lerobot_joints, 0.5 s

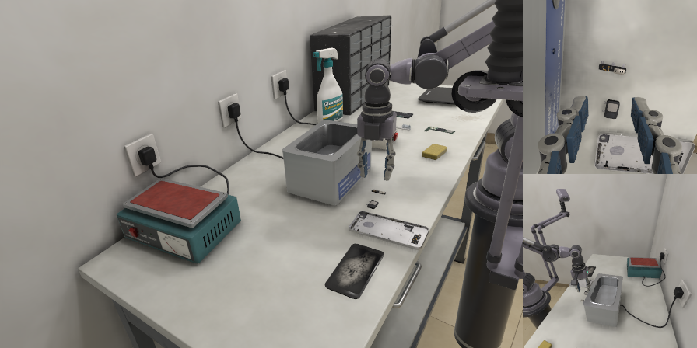R joints -19 -11 122 0 90 100, 270 93 77, 0 1 -100, -99 -15 0, 43. Camera -37 858 536, 58 -66 -48, -79 -60 -13
{"j1.pos": -18.9, "j2.pos": -10.8, "j3.pos": 122.1, "j4.pos": 0.3, "j5.pos": 90.0, "j6.pos": 100.2, "grip.pos": 41}

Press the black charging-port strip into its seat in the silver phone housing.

{"j1.pos": -14.4, "j2.pos": -9.5, "j3.pos": 127.4, "j4.pos": 0.1, "j5.pos": 90.0, "j6.pos": 103.4, "grip.pos": 41}
